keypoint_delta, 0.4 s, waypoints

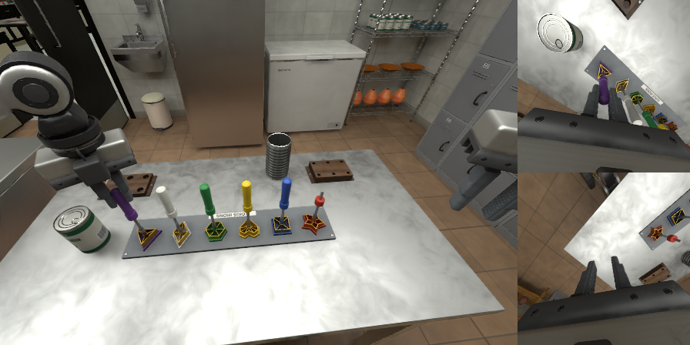R 300 228 179, 0 100 0, -90 0 44, 28. L -261 300 253, 0 100 1, 83 -1 55, 17. Base. Head 3 43. Camera 457, 0 68 73, 100 0 0

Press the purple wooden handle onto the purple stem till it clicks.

R500500500 L501505500510499508488499493 B500500500
